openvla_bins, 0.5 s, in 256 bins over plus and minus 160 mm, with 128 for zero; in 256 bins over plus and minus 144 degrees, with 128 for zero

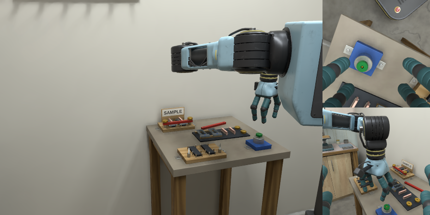R 580 -124 886, -97 2 23, 22 -29 93, 112, tips 19 -66 131, 19 66 131, -19 66 131, -19 -66 131. L 388 31 978, 2 95 30, -75 21 -62, 62, tips 19 39 131, 19 -39 131, -19 -36 131, -19 36 131. Base. Camera 468, -2 -96 -29

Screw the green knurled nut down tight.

128 128 128 128 128 128 255 128 128 128 128 128 128 128 128 128 128 128 128 128 128 127 128 128 128 137 128 128 128 128 128 128 128 127 128 128 128 128 128 128 128
